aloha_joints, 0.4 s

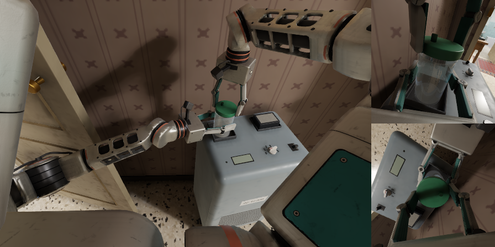R joints -12 137 43 88 -87 95 -145, 685 -382 857, 0 0 -100, 57 82 0, 76. L joints 90 -16 -70 62 -146 20 3, 689 -388 784, 38 -91 -17, -92 -38 0, 68. Torso joints 83. Camera 192 -226 1280, 70 -2 -72, -2 -100 0
[1.569, -0.287, -1.227, 1.085, -2.548, 0.349, 0.051, 0.47, -0.211, 2.395, 0.747, 1.539, -1.515, 1.656, -2.523, 0.53, 0.083]

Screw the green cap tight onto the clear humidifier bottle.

[1.570, -0.288, -1.226, 1.085, -2.549, 0.351, 0.052, 0.41, -0.214, 2.395, 0.745, 1.538, -1.514, 1.651, -2.522, 0.46, 0.083]
